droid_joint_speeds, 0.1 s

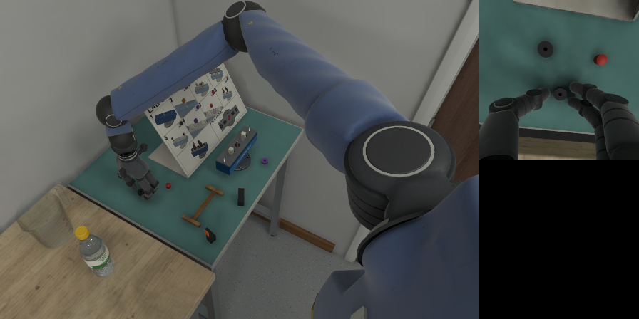R joints 73 74 -103 87 -61 -4 -47, 617 -709 26, -1 0 -100, -87 50 0, 33, tips 0 -28 176, 15 28 177, -15 27 178. Torso joints 918. Base. Camera 313 60 1071, -4 -65 -76, -100 5 0

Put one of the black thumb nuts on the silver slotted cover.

[0.00, -0.01, 0.00, -0.01, 0.00, 0.01, 0.00, 0.84, 0.000, -0.094, 0.032, 0.000, 0.067, 0.021, 0.000, 0.063, 0.021, 0.000, 0.000, 0.000, 0.00]
